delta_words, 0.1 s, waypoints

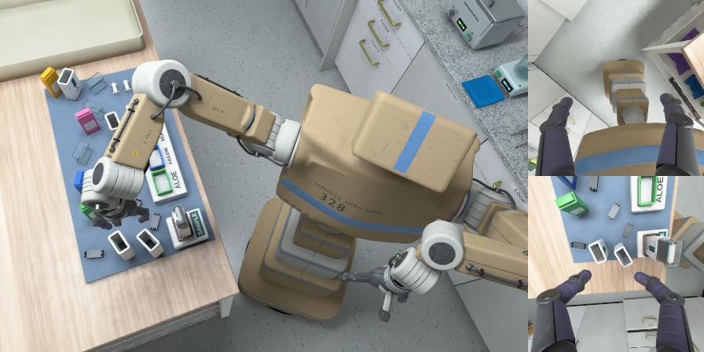R -251 1005 294, 1 100 1, 97 -1 24, 64, tips 0 -45 146, 0 35 147. L 354 959 133, 0 100 0, -95 0 32, 126, tips 0 75 146, 0 -74 147. Base. Camera 1269, 9 91 40, 100 -10 0

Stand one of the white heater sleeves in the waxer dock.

R right 7 down 38 near 4 ccw 13 close 13t500509500i500495500 L right 0 B500500500
